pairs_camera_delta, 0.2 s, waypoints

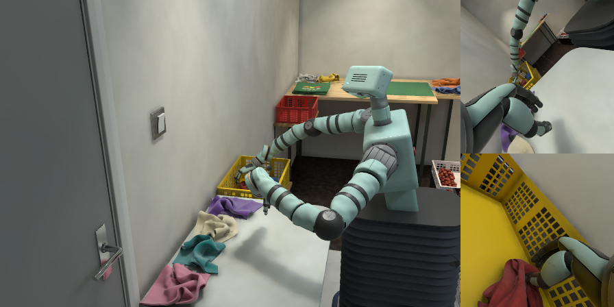R 61 156 2256, -22 93 29, -94 -12 -31, 21, tips 13 23 105, 18 57 105, 4 56 105. L 135 205 1635, 6 89 45, -20 45 -87, 29, tips 13 -19 105, 18 -60 105, 3 -60 105. Base. Camera 997, -3 -93 -36

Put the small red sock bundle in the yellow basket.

R: position x=+0 y=+0 z=+0 grip=-1 thumb thumb_x=+0 thumb_y=+0 thumb_z=+0 index index_x=+0 index_y=+0 index_z=+0 middle middle_x=+0 middle_y=+1 middle_z=+0 | L: position x=+0 y=+0 z=+0 rotation rx=-0.1 ry=+0.1 rz=+0.1 grip=-1 thumb thumb_x=+0 thumb_y=+0 thumb_z=+0 index index_x=+0 index_y=+0 index_z=-1 | base forward=+0 left=-1 turn_left=+0.0
